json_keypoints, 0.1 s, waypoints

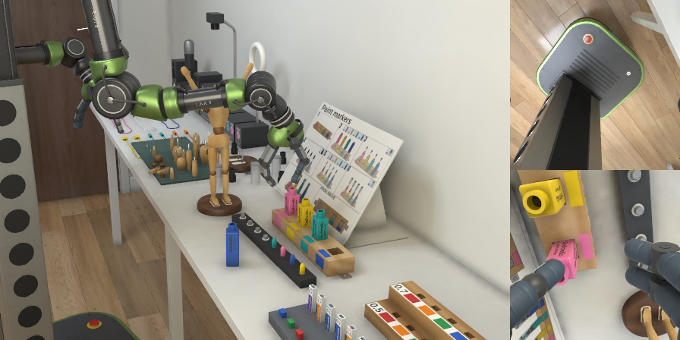R 431 -496 153, -4 2 -100, -94 33 5, 46, tips 0 -32 145, 12 30 146, -12 31 146. L 235 160 169, 0 0 -100, 57 -82 0, 126, tips 0 75 145, 12 -74 147, -12 -74 147. Base. Camera -506 -1597 697, 57 74 -34, 79 -61 1
{"right": {"points": [435.8, -499.0, 272.8, 461.8, -507.3, 151.4, 399.8, -485.4, 154.5], "thumb": [0.0, -32.2, 145.0], "index": [11.5, 30.4, 146.3], "middle": [-11.5, 30.9, 146.5]}, "left": {"points": [235.7, 159.4, 289.0, 277.1, 99.8, 168.7, 193.5, 219.6, 169.3], "thumb": [0.0, 75.2, 145.4], "index": [11.5, -74.1, 146.5], "middle": [-11.5, -74.1, 146.5]}, "base": [0.0, 0.0, 0.000]}

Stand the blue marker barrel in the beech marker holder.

{"right": {"points": [368.1, -520.7, 284.2, 392.7, -530.8, 162.7, 333.0, -503.3, 166.1], "thumb": [0.0, -32.4, 145.0], "index": [11.5, 30.6, 146.3], "middle": [-11.5, 31.4, 146.5]}, "left": {"points": [235.1, 159.0, 289.2, 276.9, 99.5, 169.0, 193.3, 219.3, 169.4]}, "base": [0.3, 0.9, 0.000]}
